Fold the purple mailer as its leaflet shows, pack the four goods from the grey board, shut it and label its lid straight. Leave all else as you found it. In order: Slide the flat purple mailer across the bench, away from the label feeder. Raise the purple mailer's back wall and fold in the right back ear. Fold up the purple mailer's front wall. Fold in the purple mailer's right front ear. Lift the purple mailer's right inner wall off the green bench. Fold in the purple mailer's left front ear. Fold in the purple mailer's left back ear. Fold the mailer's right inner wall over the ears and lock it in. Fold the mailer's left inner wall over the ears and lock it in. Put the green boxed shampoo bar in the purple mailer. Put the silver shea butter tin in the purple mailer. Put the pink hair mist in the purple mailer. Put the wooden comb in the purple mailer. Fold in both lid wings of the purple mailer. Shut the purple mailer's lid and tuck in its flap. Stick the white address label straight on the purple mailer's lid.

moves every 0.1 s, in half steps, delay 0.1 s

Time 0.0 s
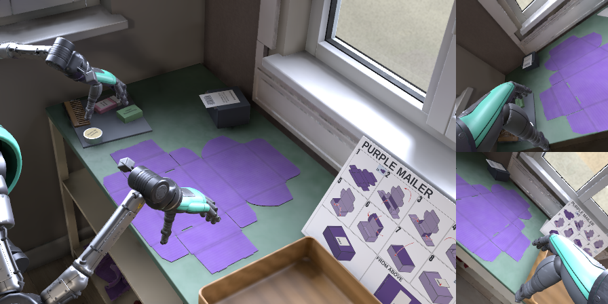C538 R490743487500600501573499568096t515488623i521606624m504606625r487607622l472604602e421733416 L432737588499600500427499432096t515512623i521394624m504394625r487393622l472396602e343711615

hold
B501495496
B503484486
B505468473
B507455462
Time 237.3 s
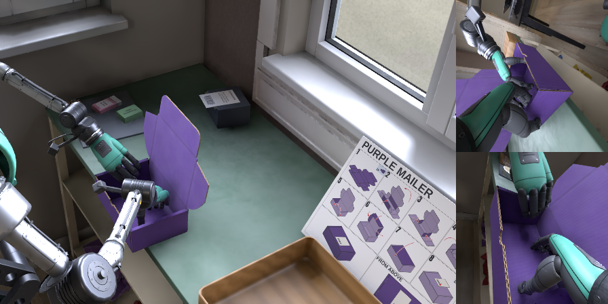C538 R462785535500600501516499599082t514500625i520593627m504601625r488600622l473598606e447723428 L446779566549582529448500586022t515473623i521437625m504436625r488439622l472437609e341699596

Rt501498500m500500501 L499518510514500477500t500493499i500505499m500503500l500502500
Rt501498500i500503500m500501501 L499520512510498486500t501492498i500506499r500502500
L502518515508498494500t502492498i500507498m500502499
Lt502491498i500508498m500502499
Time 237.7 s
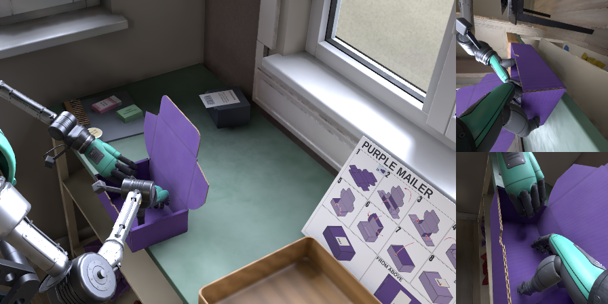C538 R462785535500600501516499599086t514498625i521598626m504601625r488600622l473598606e447723429 L445780566561571535449502586018t515471623i521437625m504438625r488441622l473440609e334705592

L504516516t502491498i500509498m500503499
Rt501502500i500499500m500500501 L504514518t502490498i500510498
Rt501504501i500498500m500499501 L506512518t502489497
Lt502488497i499512497
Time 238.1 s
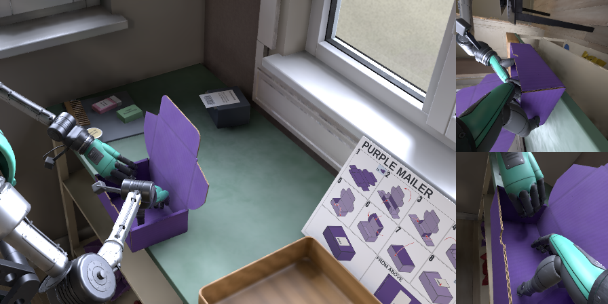C538 R462785535500600501516499599088t514497625i521598626m504601625r488600622l473598606e447723428 L445780567562570536449501586017t515470623i521436625m504439625r488442622l473440609e333706591

Rt501502501 L506512516501498502500t502487496m500504498
hold
Rt501503500 Lt502485495i500513496
Rt501505501i500498501
Rt501507501m501498501 Lt502483495i499514496m500505498
Rt501505501i500499500m501499501 L504508516t502482494i499515495
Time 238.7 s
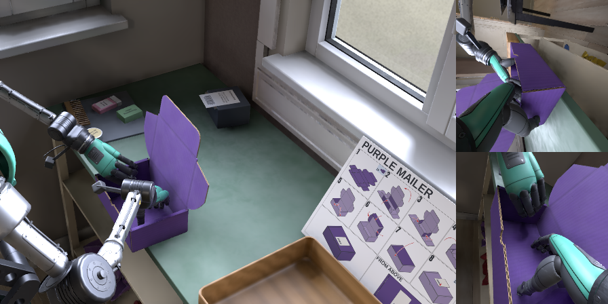C538 R462785535500600501516499599087t514497625i521596626m503601625r488600622l473598606e447723428 L446780567562570535449501586016t515469623i521437625m504439624r488442622l473440609e334706592

Rt501507501i500498500m501498501 L501504513t502481493
Rt501510501i500497500m500497501 L501498511t503481493i500516495
Rt500509501m500498501 L500494508t503480493m501506498
Rt500507501i500499500 L500494506t502479492i499517494m501506497
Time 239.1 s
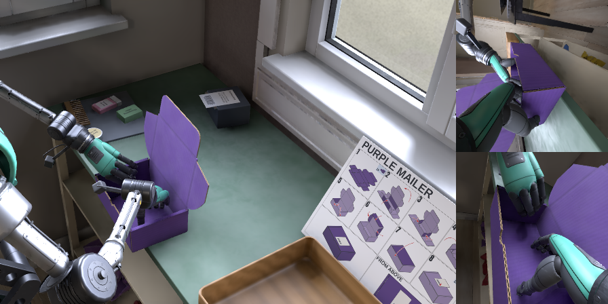C538 R462785535500600501516499599086t515497625i521596626m504601625r488600622l473598606e447723428 L445779567561571536449501586015t516468623i521437625m504439624r488442622l473440609e333705592

Rt500505501m500499501 Lt502476491i498521493m500509497r500503500l500504500
Rt500503501i500501500m500500501 Lt502474490i499522493m500510497r500504500
Rt500502500 Lt502473489i499523492
Ri500502500 Lt502471488i499523491m501510496r500505498
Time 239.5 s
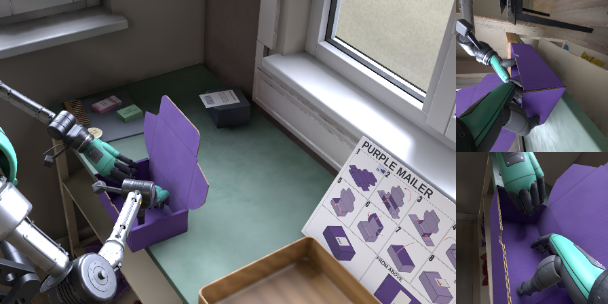C538 R462785535500600501516499599087t515496625i521596626m504601624r488600622l473598606e447723428 L445779567561571536449501586014t516469623i522438626m504440625r488444622l473443609e333705592

Rt500503500i500501500 Lt502470487i498523491l500501500
Rt500502501 Lt503469486i500524490m500510495r501505498
hold
Rt500501500i500501500m500501501
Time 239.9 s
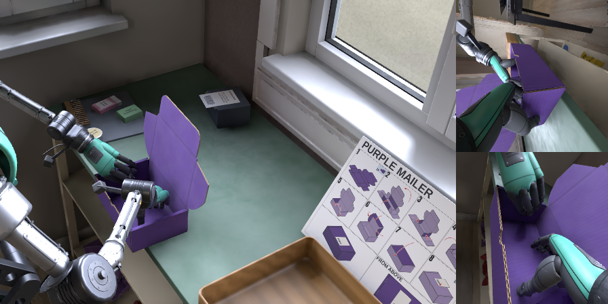C538 R462785535500600501516499599087t515496625i521597626m504600624r488600622l473598606e447723428 L445779567561571536449500586013t515468623i518439625m504441625r487445622l473444609e333705592

Rt500503500m500500501 Lt503469486i502521491
Rt500506501i500499500m500500501 Lt503468486i501521492m501510497l500501500
Rt500508501i500498500m500499501 Ll500503500
Rt500506501i500499500m500500501 Lt501470486m501508497r500505498
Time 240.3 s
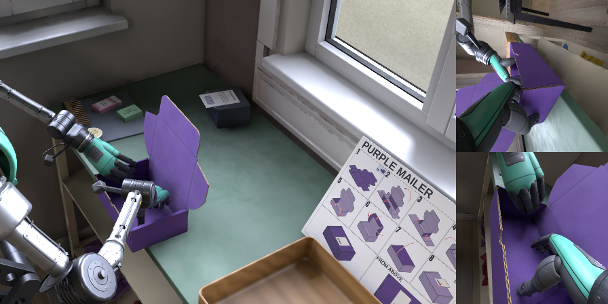C538 R462786535500600501516499599087t515496625i521596626m504600624r488600622l473598606e447723428 L445779568561571536449500586004t516465623i519446624m504445624r488445621l473445609e332705592

Rt500504501i499500500
Rt500502500i500501500m500500501 L503498503t503466483i503519492m501509496l500502499
Rt500501500 L505500503t503464482i502521491m501511496r501505498l500502499
Rm500501501 L505504503t503464481
Ri500501499 L505508505t503463481
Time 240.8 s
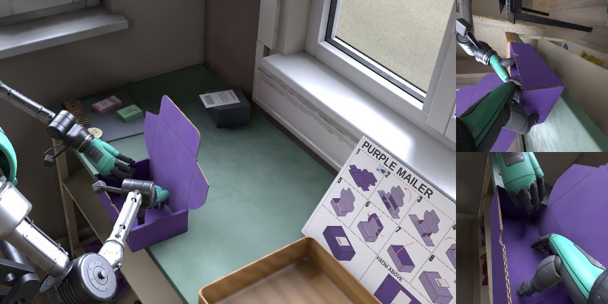C538 R462786535500600501516499599088t515496625i521597626m504601624r488600622l473598606e447723428 L445779568561571536449500586003t516465623i519447625m505446624r487446621l472447609e332705592

L505512505
Rt501500500 L505514505i498519491l501501500
Ri500501500 L507516506
L506520508
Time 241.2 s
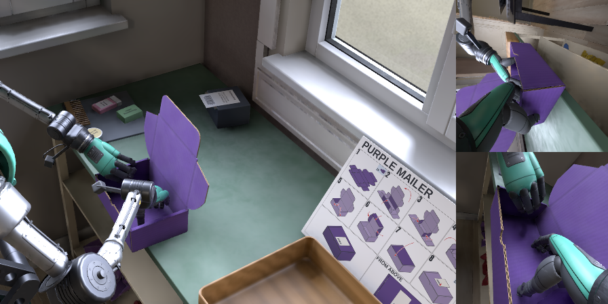C538 R462785535500600501516499599088t514496625i521598625m503601624r488600622l473598606e447723429 L445779568561570536449500586003t516465623i521448625m505447625r488446621l472448609e333706592

L506520508
Rt501499500 Lt505463480i499520489m500510494
hold
hold
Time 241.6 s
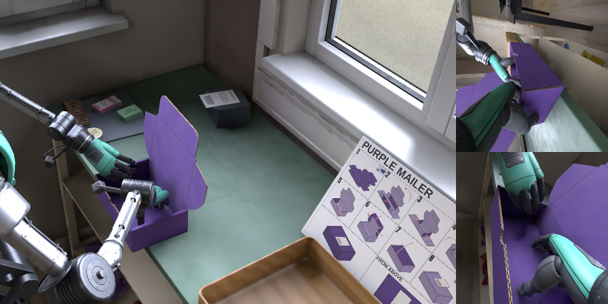C538 R462785535501600501516499599088t514497625i521598625m503601625r488600622l473598606e447723429 L445780568562570536449500586003t516465623i520448625m505447625r488446621l472448609e333706592

hold
R497484489498498501500t501505501i500496501m501499501r500494500l500497501 L508526508t504469486i499516493m499508497r500503499
R496438484498496501500t501511501i500494501m501498501 L510534509t503474489i500513494m499507497r500502499
R506402485502484501500t501516501i500492501m501495501r500496500 L504544507499500504500t502477492i498511496m499506498
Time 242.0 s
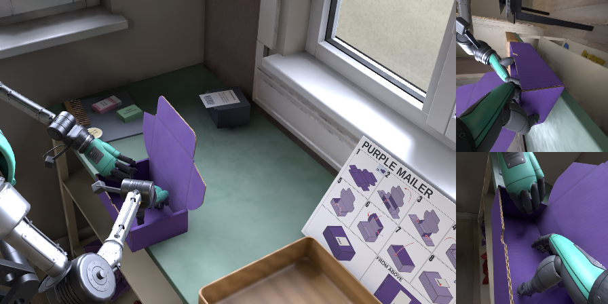C538 R461785534500600500516500599087t515497625i521597626m503602625r488598622l473597606e447723428 L446780568562569537449501586003t516465623i522448625m505447624r488446621l472448609e333706591

R512402478500472500500 L497552505t502479493i495508497m500505498
R515426475501466496500t500493499i500503499m500499500r500498500l499497501 L498556508t503482494i497507497m500504498r500501500
R512462485501476498500t499494499i500499499m500494500r500493500l499492501 L500552508t504483495m501504499l502501500
Rt499501498i500493499m500489499r500488500l499488501 Lt506484495i499507497
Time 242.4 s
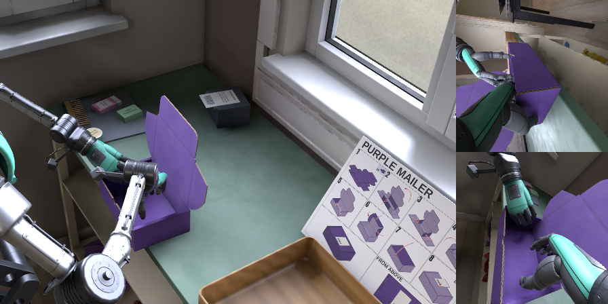C538 R463766528502600501498499600073t516507626i521592626m504598626r488593622l473589609e454714421 L447783568563569537449501586004t510467623i521448625m504447624r487446621l470447609e335707591

Ri500490500m500489500r500488500 Lt507484496i500506498m500503499
Rt500509500i500489500m500488500r500488500l500491499 Lt507485496
Rt500511500i500489500m500488500r500488500l500490500 L503502503500500500500
Rt500511500i500489500m500488500r500488500l500490500
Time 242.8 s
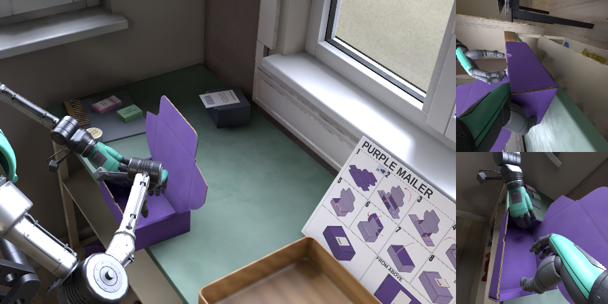C538 R463765528502600501496499600057t515511624i521582626m504585626r488580622l473577609e454714421 L447783568563569536449501586004t509467623i521448625m504447624r487446621l471447610e335707591

Rt500510500i500487500m500488500r500495500l500495500
Rt500509500i500494500m500489500r500495500l500498500 L498506499
Rt500503500i500494500m500494500r500496500
Rt500504500m500496500 Lt505486496l501502499
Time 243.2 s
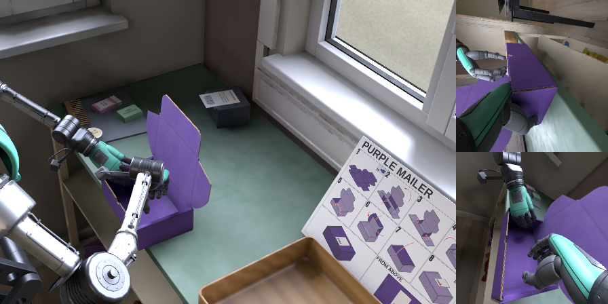C538 R464765529501600501496499600030t515524625i521568626m504570626r488569622l473569609e454714421 L448783569563568537449501586005t510467623i521447625m504446625r487446621l472447610e335707591

R500494494501496498500t500504499i500496499m500499499 L492520498497500503500
R500486485501488496500t500501500i500499500m500499500 L486540498496500507500l500502499
R503484480503480490500t500501500 L482544497498500508500
R508494479504472485500i500501500 Lm501503499l502502499
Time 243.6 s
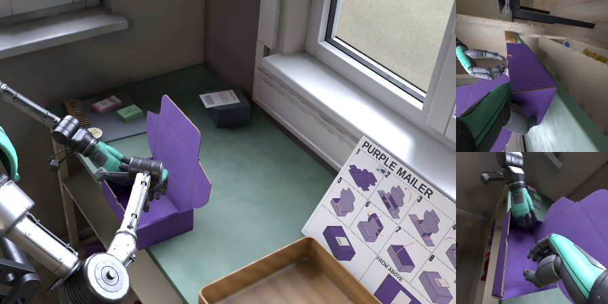C538 R463764527503600501493499600022t515528624i521564625m504566625r488566622l473568610e454713419 L448783569563569536449501586005t509467623i521448625m503447625r487446621l470447610e336707591

R510502480505468481500 L484534498
R510504480505468481500 L482524497
R508502477505468481500 L482516497
R509502475506468479500 L482508497
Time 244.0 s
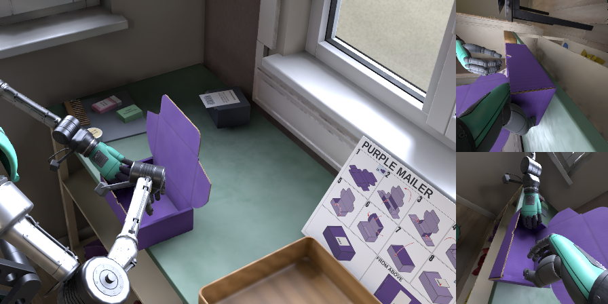C538 R466763522516598508469498595022t515528624i521565625m504566626r488566622l473568610e455709413 L447784568561570536449501586005t507467623i521447625m504446625r487446621l470447609e336706592

R510508478506472477500 L488506499
R511516482509476473500
R511526489512484470500
R512534495517492467500 L494508498
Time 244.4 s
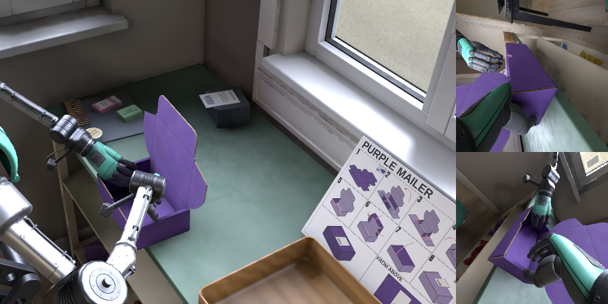C538 R468764518529594516453499588022t515528624i521565625m504566626r488566622l473568610e455707409 L446783568561571536449500586005t508467623i521447625m504446625r487446621l471447609e335706592

R511540499519498468500
R513542499519500466500
R516548502519502468500
R519556507519502468500
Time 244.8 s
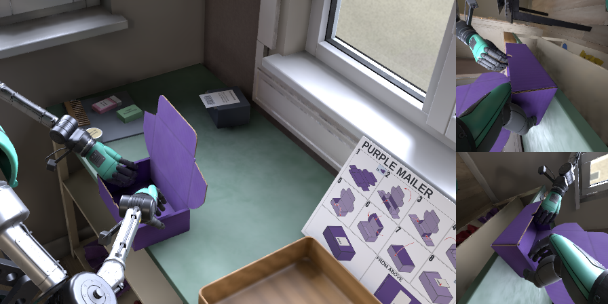C538 R472773518551580530449500586022t515528624i521565625m504566626r488566622l473568610e448711404 L446783568561570536449500586005t508467623i521447625m504446625r487446621l471447609e335706591

R512544507513500476500
R505520503
Lt506487496l501501500
hold
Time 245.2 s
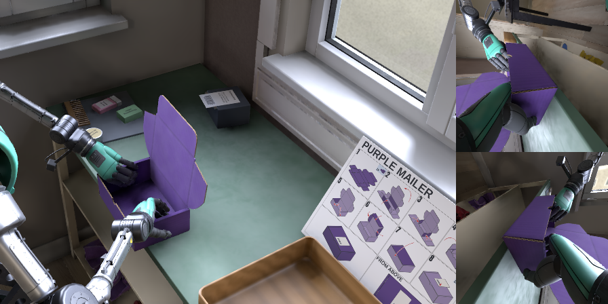C538 R474779519561571536449500586022t515528624i521565625m504566626r488566622l473568610e444716404 L446783568561570536449500586005t508467623i521447625m504446625r487446621l471447609e334706591

hold
hold
hold
R499498498
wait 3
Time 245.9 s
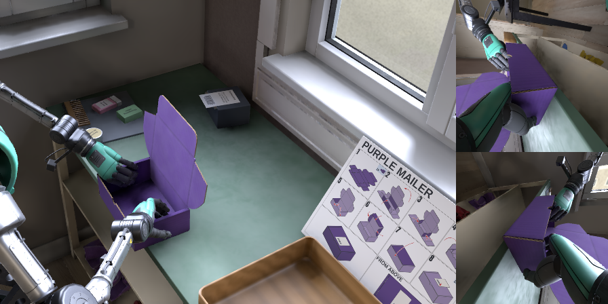C538 R474779519561571536449500586022t515528624i521565625m504566626r488566622l473568610e444715404 L446783568561570536449500586005t508467623i521447625m504446625r487446621l471446610e334706591

R500500506t500505500i500495500m500494500r500495500l500495500 Lt507477492i499512495m500506497r501503499l500502499
R501500511 Lt509465484i498518491m500510495r501504498l500503499
R502500509t500505500i500495500m500494500r500494500l500494500 Lt509462482i498520490m501511494r501505498
Rt500504500i500495500m500494500r500494500l500494500 Lt510462481i497521489m501511494
Rt500504500i500495500m500494500r500494500l500494500 Lt510462481l502503499
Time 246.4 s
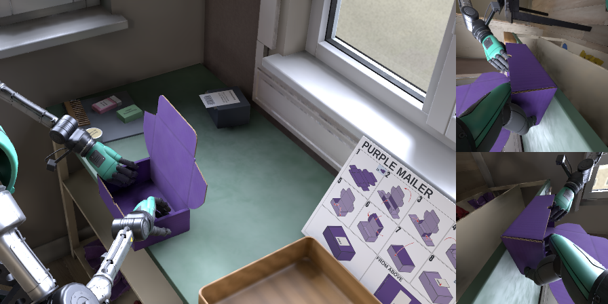C538 R474779520561571536449500586012t515533624i521560625m504560626r488561622l473563610e444716405 L446783568561570536449500586003t507466623i521448625m504447625r488446621l470447609e334706591

R500502500t500505500i500495500m500494500r500494500l500494500 Ll502504499
R502508501t500499500i500496500m500499499r500499500l500494500
R502514501t501516494i499493497m500495497r500497499
R504518501t504531485i499486493m500492495r500495498
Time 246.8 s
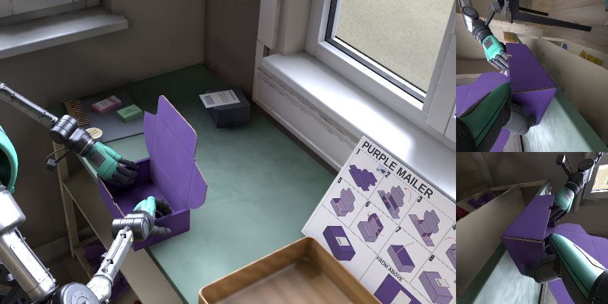C538 R474779521561570536449500586007t515534625i521556626m504556626r488555622l473556610e444716405 L446783568561570536449500586003t508466623i522448625m504447625r488446621l470447610e334706591

R504520499t506541477i499481490m500489494r501494497l501497499
R502520499499500502500t507540478i499482491m501490495l501496499
R502518499
R501510498 L496508499
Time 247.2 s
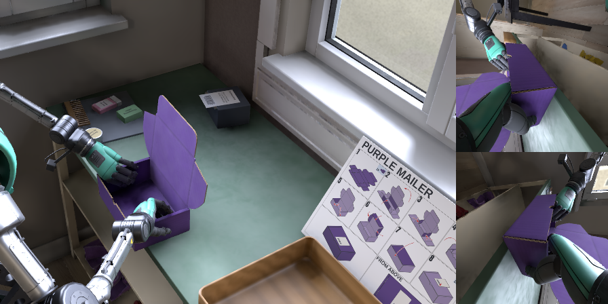C538 R474780521562570537449500586003t514536624i520554624m504554624r488555621l472554610e444716406 L446783568561570536449500586003t508466623i522448625m504447625r488446621l470447610e335706591

R502506499t507539479i499482491m500490495l501498499 L498508499
R513504506499498504500 L512508507498498501500
R527504514499496502500 L527508514498494501500
R537504518 L535508516499494502500
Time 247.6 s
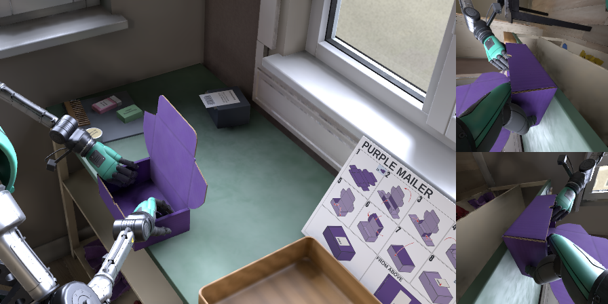C538 R475780521561570537448500586003t514536624i519554624m504555625r488555621l472554610e445715406 L446783569561570536449500586003t508466623i522448625m504447625r488447621l470447610e335706591

R533504517499498502500 L529508514499494502500
R527504515501496502500 L516508509
R524504513
R516504509 L500508500
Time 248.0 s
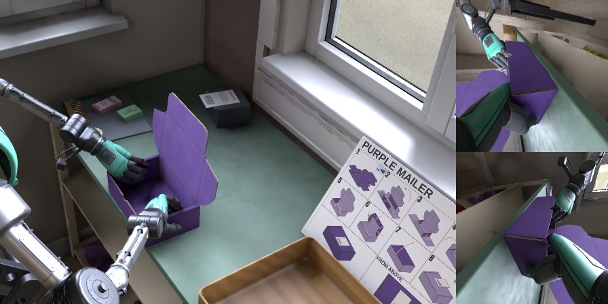C538 R481780524560570538446501584003t514536624i519554624m504555625r488555621l472554610e452712411 L452783571560570539446500584003t508466623i522448625m504447625r488447621l470447610e340708591

hold
hold
hold
R502500501500500500500 L502500501500500500500t509461481i498520490l503504499
Rt506538479i501481491m501489495r500495498l500497499
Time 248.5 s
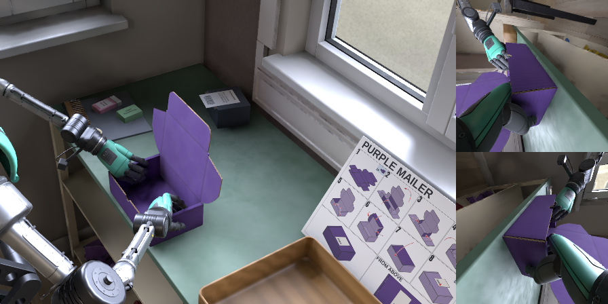C538 R483780525560570539445500584003t514536624i519554624m504555625r488555621l472554610e453711412 L453783572560570539446500584003t508466623i522448625m504447625r488447621l470448610e340708591

hold
hold
hold
Rt503528487i500486494m501492496r501497499l500499500 Lt506472488i500515493m500508496r500503499l502503499
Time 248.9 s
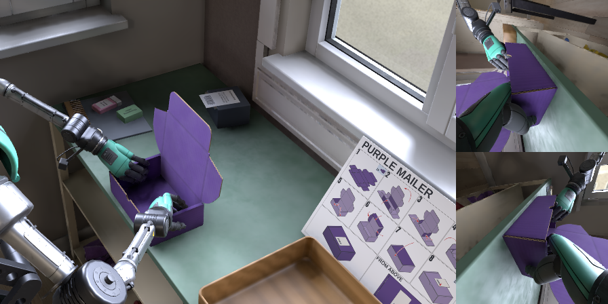C538 R484780525560570539445501584003t514536624i520554625m504555625r487555621l471554609e454710412 L453783572560570539446500584003t507466623i520448625m504447625r488447621l470448610e340708591

Rt501509497i500496498m500498499r500499500 Lt501491498i500504498m500502499r500501500l500501500
Rt500499500i500501500m500501500r500501500l500501500 Lt500501500i498499500m500499500r500499500l500499500
Rt500499500i500501500m500501500r500501500l500502500 Lt500501500i497498500m501498500r500498500l500498500
Rt500499500i500502500m500502500r500502500l500502500 Lt500501500i499498500m500498500r500498500l500498500
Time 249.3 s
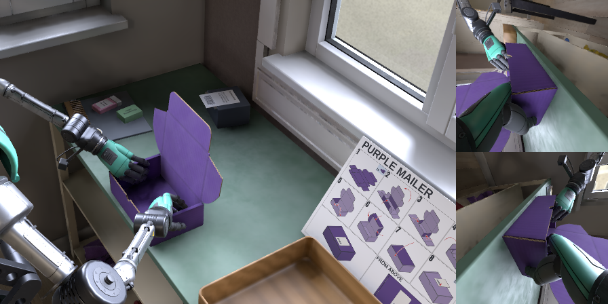C538 R484780525560570539445501584007t514534624i520556625m504556625r487556622l471555610e453711412 L453783572560570539446500584008t507468623i520446625m504445625r488445622l470446610e340708591

Rt500499500i500502500m500502500r500503500l500503500 Lt500501500i500498500m500498500r500497500l500497500
Rt501495500i500507500m500507500r500508500l500508499 Lt502505500i499492500m500493500r500492500l500494500
Rt501489500i500513500m500512500r500513500l500515499 Lt506510500i500486500m500488500r500487500l502487499
Rt501486500i501516500m500515500l500514500 Lt506513501i500483500m500485500r500484500l502482499
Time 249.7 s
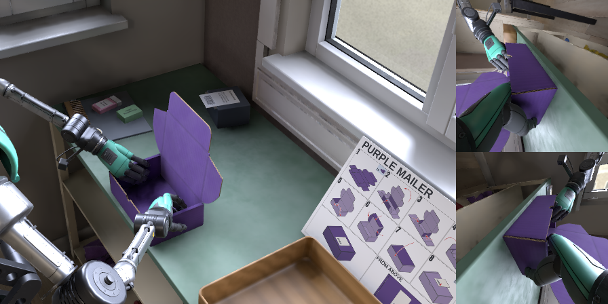C538 R484780525560570539445500584015t514531624i520561625m504561625r487562622l472561609e453711412 L453783572560570539446500584016t508471623i520441625m504441625r488440621l470441610e340708591

Rt500490500i501511500r500511500l500512500 Lt505515501i501482500m500483500r500483500l502484500
Rm500506500l501507500 Lt502516500i501483500m500482500r500483500l499480500
Rt500499500 Lt501517500i501483500m500481500r500484500l500483499
Lt501517500i500483500m500482500r500482500l501484497
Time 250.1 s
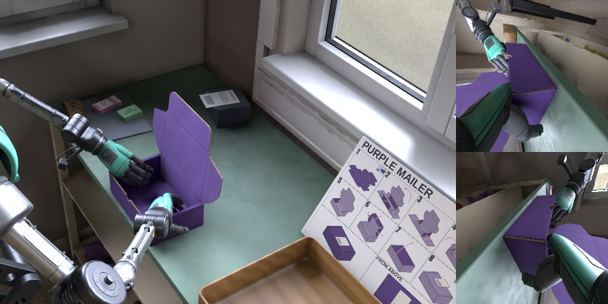C538 R484780525560570539445500584040t515519624i521574625m504574625r487574622l472576609e453711412 L453783572560570539446500584056t514490624i521418625m504419625r487418622l471417610e340708591

Rl500501500 Lt501517499i500483500m500482500r500482500l501487495
Lt501514499i500488500m500484500r500484500l501489495
Li500492499r500490500
Li500496499l499493496
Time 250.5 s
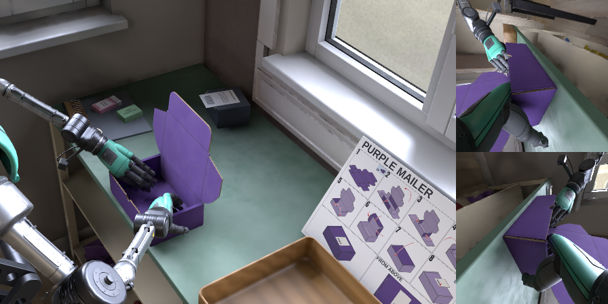C538 R484780525560570539445500584040t515519624i521574625m504574625r487575622l472577609e453711412 L453783572560570539446500584096t515511623i521397625m504395626r487395622l473400605e340708591

hold
hold
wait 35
R495492497 L495494497
R478466488 L477468486499500502500
